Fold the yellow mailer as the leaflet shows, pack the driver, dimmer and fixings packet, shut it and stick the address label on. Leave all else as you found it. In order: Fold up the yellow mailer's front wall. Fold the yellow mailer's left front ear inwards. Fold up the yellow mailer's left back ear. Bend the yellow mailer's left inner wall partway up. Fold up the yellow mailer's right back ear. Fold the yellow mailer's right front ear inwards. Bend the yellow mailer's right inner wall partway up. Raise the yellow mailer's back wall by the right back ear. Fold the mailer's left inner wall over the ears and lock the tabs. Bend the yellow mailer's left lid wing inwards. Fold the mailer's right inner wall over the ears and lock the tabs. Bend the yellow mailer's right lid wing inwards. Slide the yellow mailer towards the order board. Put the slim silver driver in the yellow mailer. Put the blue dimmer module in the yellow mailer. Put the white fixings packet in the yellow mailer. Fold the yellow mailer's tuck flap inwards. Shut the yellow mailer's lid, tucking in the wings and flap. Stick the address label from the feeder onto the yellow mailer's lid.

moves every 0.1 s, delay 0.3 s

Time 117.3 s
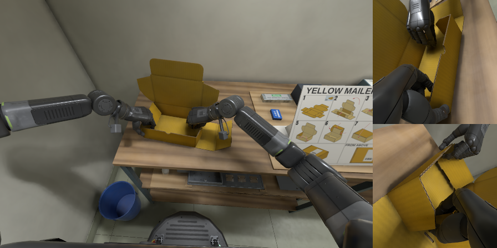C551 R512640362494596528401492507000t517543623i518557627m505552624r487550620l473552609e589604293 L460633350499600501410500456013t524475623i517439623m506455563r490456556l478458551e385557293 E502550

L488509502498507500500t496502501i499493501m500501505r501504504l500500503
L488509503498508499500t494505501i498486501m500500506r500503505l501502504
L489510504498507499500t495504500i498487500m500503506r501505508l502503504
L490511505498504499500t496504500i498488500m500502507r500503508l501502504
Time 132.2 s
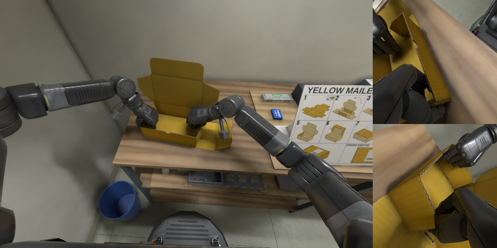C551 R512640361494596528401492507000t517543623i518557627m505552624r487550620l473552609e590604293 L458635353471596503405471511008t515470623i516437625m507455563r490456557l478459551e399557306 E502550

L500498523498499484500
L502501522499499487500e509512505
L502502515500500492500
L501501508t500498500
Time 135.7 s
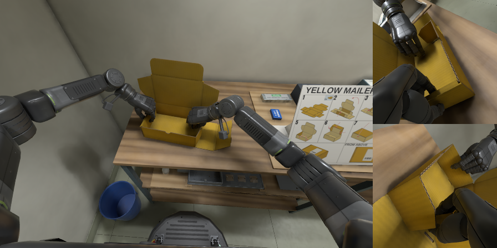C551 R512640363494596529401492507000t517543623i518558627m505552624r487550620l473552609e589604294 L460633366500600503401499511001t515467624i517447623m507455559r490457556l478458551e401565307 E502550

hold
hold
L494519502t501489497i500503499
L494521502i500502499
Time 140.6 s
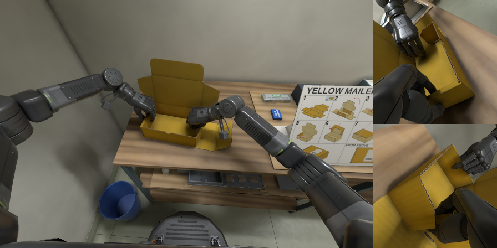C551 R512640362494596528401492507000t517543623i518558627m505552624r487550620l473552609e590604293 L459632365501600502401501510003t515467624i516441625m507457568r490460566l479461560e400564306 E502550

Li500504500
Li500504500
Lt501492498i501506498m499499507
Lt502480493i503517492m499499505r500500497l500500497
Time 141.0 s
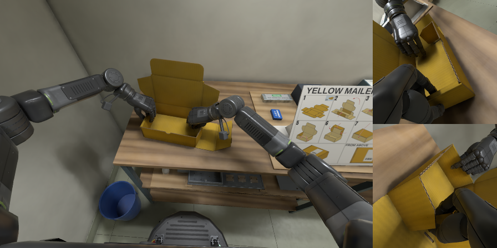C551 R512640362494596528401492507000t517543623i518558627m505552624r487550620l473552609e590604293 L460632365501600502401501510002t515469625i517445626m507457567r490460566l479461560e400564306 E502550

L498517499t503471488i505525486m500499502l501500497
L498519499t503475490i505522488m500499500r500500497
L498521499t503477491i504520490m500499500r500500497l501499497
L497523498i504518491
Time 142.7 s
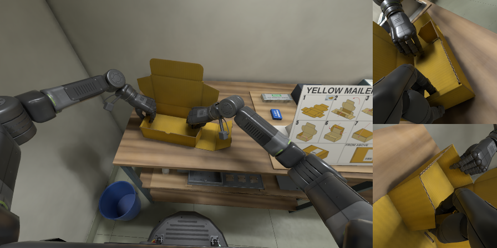C551 R512640362494596528401492507000t517543623i518558627m505552624r487550620l473552609e589604293 L460634364499600502401499511004t514471625i517450624m506453560r490460557l478459552e401565306 E502550

L496475500t501508499i499482500m500502506r500500504l501501504e493485498
L499466500t501513500i499475499m500502507r500501504l500500503e493483498
L499467500499499499500t500516500i499476500m500502508r500502503l500500503e494485498
R504521497 L491473505498493498500t500513501i500485501m500500506r500500502l500500502
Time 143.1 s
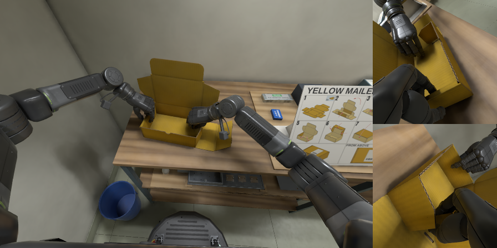C551 R512640361494596528401492507000t517543623i518557627m505552624r487550620l473552609e590604293 L459630364499600501401499511011t515474624i516441624m506454562r490460559l478459553e400564305 E502550

L482481510497486496500t500506500i500495501m500501505r500500502
L476485513496482495500l500500502
L476485513496481495500m500501502r500500502
L477485513496482495500m500500501l500501501
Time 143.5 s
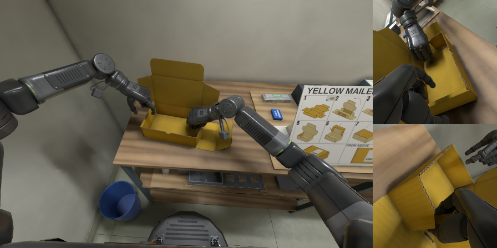C551 R512640361494596528401492507000t518543623i518557627m505552624r487550620l473552609e590604293 L456618364501600499400501504040t515491625i515415625m506456571r490461563l478460557e397557304 E502550

L477486513497482495500r500499501
L477486513497482495500r500499501l501501501
L478486513497482495500
L480487514497482495500e492493493
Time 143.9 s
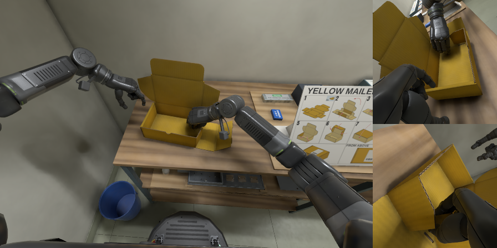C551 R512640361495596528401492507000t518543623i518557627m505552624r487550620l473552609e591604293 L448613368509600496402508481040t515491624i515416625m506457574r490461565l478460559e392556299 E502550

L484490514497482495500
L490494513497482495500
L496497513498482494500
L499498514499482494500
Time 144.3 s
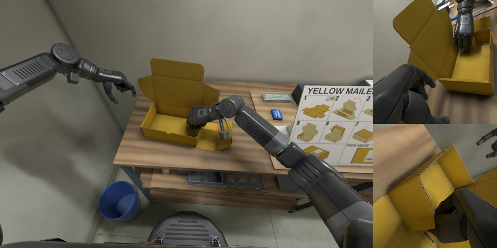C551 R512640361495596528401492507000t518543623i518557627m505552624r487550620l473552609e591604293 L439607373517598495411513457040t515491624i515416625m506457574r490460566l479461560e388555295 E502550

L502499515499482493500
L506500519500482493500
L513501521500483494500
L525502515500487496500
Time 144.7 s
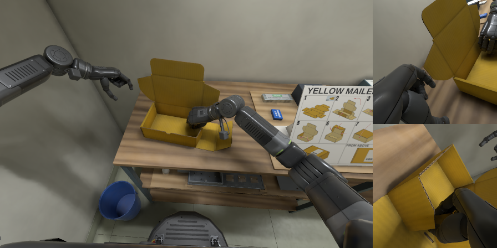C551 R512640361495596528401492507000t518543623i518557627m505552624r487550620l473552609e591604293 L436605379528596498428519433040t515491624i515416625m506457574r490460566l479461560e385555293 E502550

L534501507500492497500e506493507
L526501501
hold
hold
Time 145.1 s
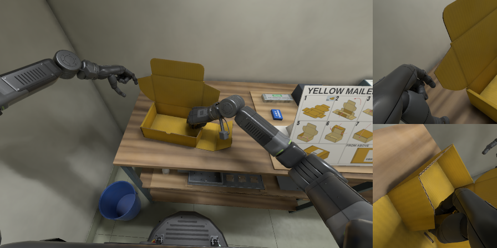C551 R512640361495596528401492507000t518543623i518557627m505552624r487550620l473552609e591604293 L443605386535594504446524420040t515491624i515416625m506457574r490460566l479461560e386555293 E502550

hold
L501500501
hold
L502499501
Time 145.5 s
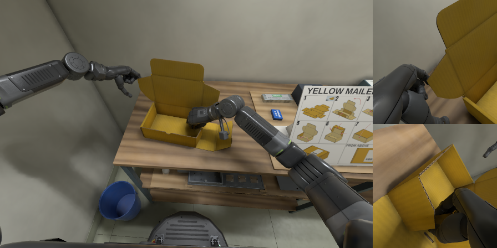C551 R512640362495596528401492507000t518543623i518557627m505552624r487550620l473552609e590604293 L447605386536593505447525419040t515491624i515416625m506457574r490460566l479461560e387554295 E502550

hold
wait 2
L500500492
L499499484
L498498480
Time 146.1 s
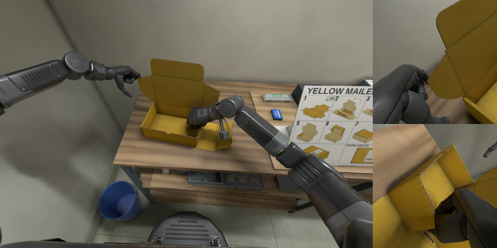C551 R512640361495596528401492507000t518543623i518557627m505552624r487550620l473552609e590604293 L447605386536593505447525419040t515491624i515416625m506457574r490460566l479461560e387554295 E502550

L500499481
L502499482
L504499482
L507499482500500500500
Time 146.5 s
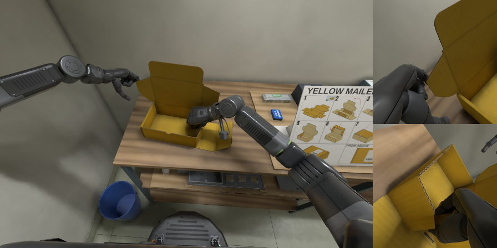C551 R512640361495596528401492507000t518543623i518557627m505552624r487550620l473552609e591604293 L447605379536593505447525419040t515491624i515415625m506457574r490460566l479461560e384553291 E502550

L510499483i501503501
L512498485e496492494
L512499486499501501500
L506499485498505503500i502503500
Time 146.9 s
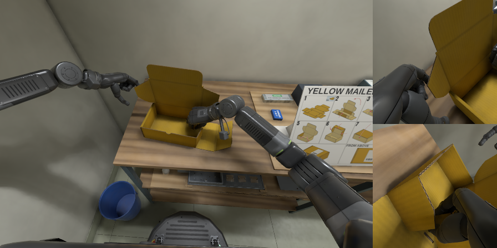C551 R512640361495596528401492507000t518543623i518557626m505551624r487550620l473552609e591604293 L448604372536593506448525419041t515491624i514414625m506457574r490460566l479461560e380551285 E502550

L498500483497510505500
L493500481497513506500
L492501481497513507500
L493500481497513507500
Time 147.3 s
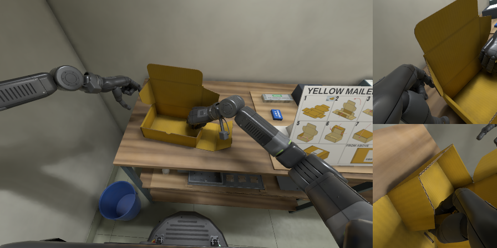C551 R512640361494596528401492507000t518543623i518557627m505552624r487550620l473552609e591604293 L451604367534594504445523420040t515491624i514415626m506457574r490460566l479461560e379548283 E502550

L496501484497512507500i500499500
L515507490497508505500i499498500
L536514496e512497519
L545517501500503502500e517497525
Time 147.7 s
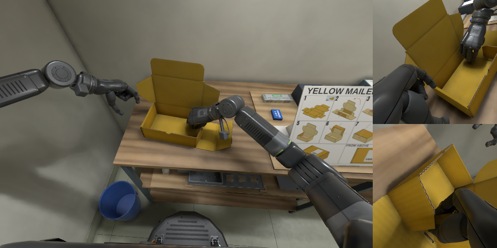C551 R512640362495596528401492507000t518543623i518557627m505552624r487550620l473552609e591604293 L447604357524597494429514431039t515491624i516417626m506457574r490460566l479461560e377549281 E502550

L541515504502506503500e519498526
L533514507504510505500
L526514509505512506500
L522511510505514507500
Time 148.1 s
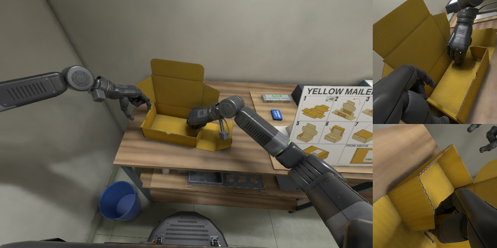C551 R512641362495596528401492507000t518543623i518557627m505552624r487550620l473552609e591604293 L458609355520598491424510436040t515491624i515416626m506457574r490460566l479461560e381548287 E502550

L519511511505515507500
L517514511505515507500
L515520509504513506500
L511528507504510505500e517509514
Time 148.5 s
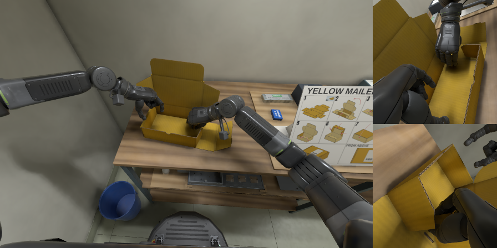C551 R512640362495596528401492507000t518543623i518557627m505551624r487550620l473552609e590604293 L469615358509599495413506452040t515491624i515416626m506457574r490460566l479461560e389549297 E502550

L508537505503507503500
L504545503501503502500
L502547501
L500532501
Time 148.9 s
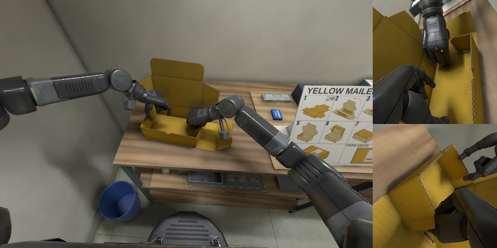C551 R512640361494596528401492507000t518543623i518557627m505551624r487550620l473552609e590604293 L474622361502600499406501466040t515491624i515416626m506457574r490460566l479461560e397553304 E502550

L500513501
hold
hold
hold
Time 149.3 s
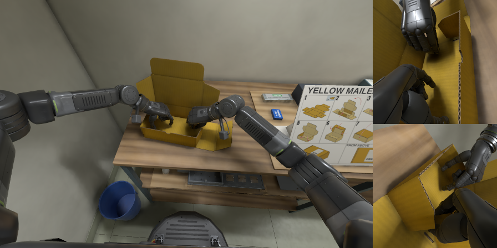C551 R512640361494596528401492507000t518543623i518557627m505551624r487550620l473552609e590604293 L475639362500600500405500469040t515491624i515416626m506457574r490460566l479461560e401561306 E502550

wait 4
L500501501
L500504501
L500506501
L501507500
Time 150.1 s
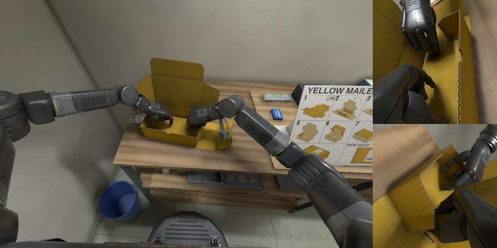C551 R512640361494596528401492507000t518543623i518557627m505552624r487550620l473552609e590604293 L475639362500600500405500469040t515491624i515416626m506457574r490460566l479461560e401561306 E502550

L501508501
L500510500
L500513500
L499516500t500499500
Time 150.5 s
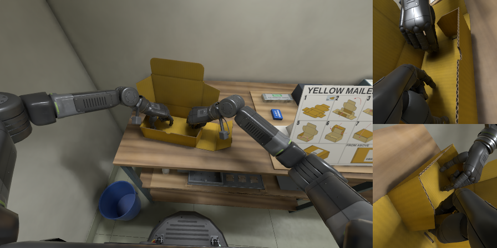C551 R512640362495596528401492507000t518543623i518557627m505552624r487550620l473552609e590604293 L475640362500600501405501469039t515491624i515417626m506457574r490460566l479461560e401563307 E502550

L499517500
L498518499i500496500
L498519499t499496501i499495500
R504522498 Li499494500
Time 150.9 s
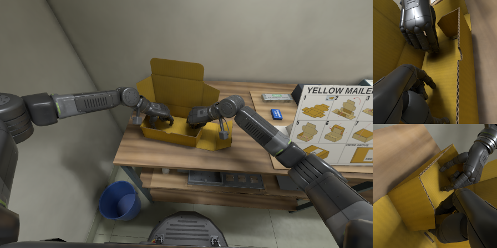C551 R512640362495596528401492507000t518543623i518557627m505552624r487550620l473552609e590604294 L475640363501600501405501469040t515493624i515418625m506457574r490460566l479461560e402563307 E502550

Lt499495501
Lt499494500i499493500
Li499493500
Rt500514494i501486495 Lt499494500i499492500
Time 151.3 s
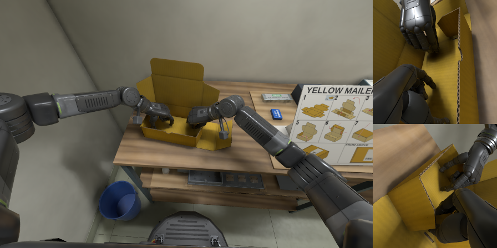C551 R512640362494596528401492507000t518543623i518557627m505552624r487550620l473552609e590604294 L475640364500600501405501469041t515493624i515419625m506457574r490460566l479461560e402564308 E502550

Rt500505499i501496499m500499500 L498520499t499494500i499492500
Rt500499500i500501500m500501500r500501500l500501500 Lt499493500i499492500
Rt500499500i500502500m500502500r500502500l500502500 Li499491500
Rt500497500i500502500m500502500r500503500l500503500
Rt501497500i500503500m500502500r500503500l500503500 Li498491500
Rt501492501i501507500m500506500r500507500l500506500 Lt499493501
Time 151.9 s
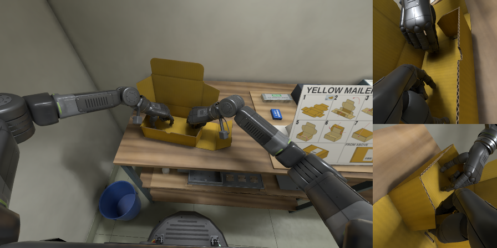C551 R512640363495596528401492507000t517542624i517558627m505553624r487550620l473553609e590604294 L475641364500600501405501469040t515492624i515418625m506457574r490460566l479461560e402564308 E502550

Rt500483501i501512499m500507500r500514501l499512500 Lt499492501i498490500
Rt500477501i504516499m500512500r500512501l499514500
Rt499474502i504516500m500509501r500510501l499511500
Rt500472503i504515501m500507501r500506500l500506500 Lt499496500i499496500
